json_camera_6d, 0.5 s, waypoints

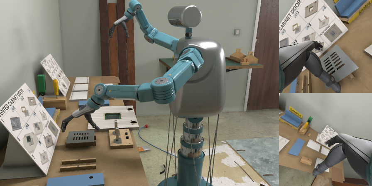R -135 -382 1781, -1 96 29, -99 -4 9, 96, tips 15 -12 123, 21 106 124, 4 106 125. L -277 176 1245, -5 96 28, 99 0 16, 96, tips 15 31 111, 21 -123 113, 4 -124 113. Base. Camera 602, 1 -96 -29
{"right": {"position": [-0.135, -0.382, 1.781], "rotation": [-0.100, 0.287, -0.953, -0.995, -0.036, 0.093], "gripper": 0.096, "thumb": [0.015, -0.012, 0.123], "index": [0.021, 0.106, 0.124], "middle": [0.004, 0.106, 0.125]}, "left": {"position": [-0.277, 0.176, 1.245], "rotation": [-0.151, -0.285, 0.947, 0.987, 0.001, 0.158], "gripper": 0.096, "thumb": [0.015, 0.031, 0.111], "index": [0.021, -0.123, 0.113], "middle": [0.004, -0.124, 0.113]}, "base": [0.000, 0.000, 0.000]}

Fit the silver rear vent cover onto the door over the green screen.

{"right": {"position": [-0.135, -0.382, 1.780], "rotation": [-0.099, 0.288, -0.952, -0.995, -0.040, 0.091], "gripper": 0.096, "thumb": [0.015, -0.012, 0.123], "index": [0.021, 0.106, 0.124], "middle": [0.004, 0.106, 0.125]}, "left": {"position": [-0.278, 0.210, 1.256], "rotation": [-0.150, -0.277, 0.949, 0.988, 0.004, 0.157], "gripper": 0.096, "thumb": [0.015, 0.031, 0.111], "index": [0.021, -0.123, 0.113], "middle": [0.004, -0.124, 0.113]}, "base": [0.000, 0.000, 0.000]}
